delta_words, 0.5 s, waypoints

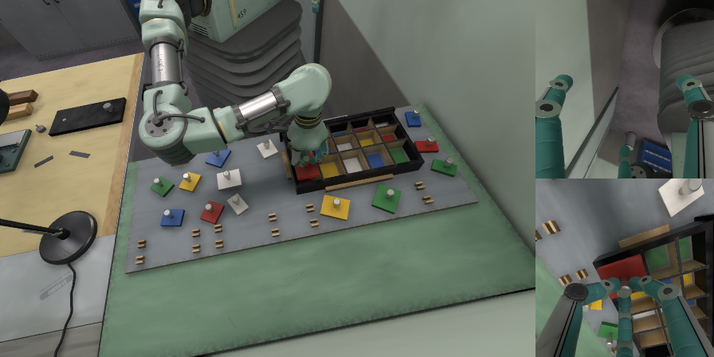R 45 563 398, 0 100 0, 64 0 77, 14, tips 0 -15 146, 13 7 146, -14 8 146. L 140 326 816, 16 92 37, -56 39 -73, 142, tips 0 82 147, 71 -41 147, -71 -41 147. Base. Camera 679, -9 85 52, 99 11 0

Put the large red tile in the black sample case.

R right 6 down 2 away 2 ccw 2 close 14t500512495i484491491m515492492 L left 1 B500500500
